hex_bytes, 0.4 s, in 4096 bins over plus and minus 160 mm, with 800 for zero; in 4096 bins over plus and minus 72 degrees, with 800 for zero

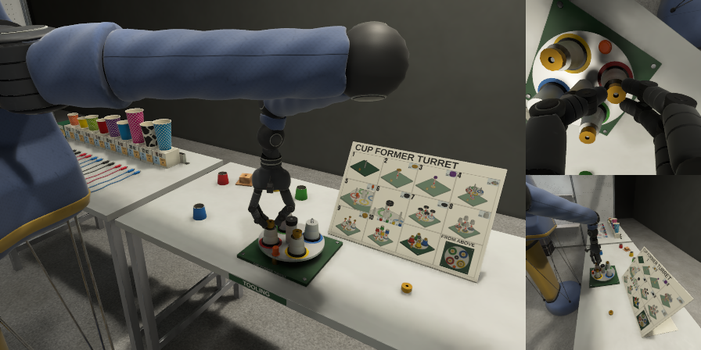R 17 585 988, 0 100 0, -99 0 13, 17, tips 0 -20 176, 15 20 177, -15 20 178. Base. Camera 710, -1 40 91, 100 2 0

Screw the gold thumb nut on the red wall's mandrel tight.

81D7FF8027F77FCC8FFBB800800800800800800800800800800800800
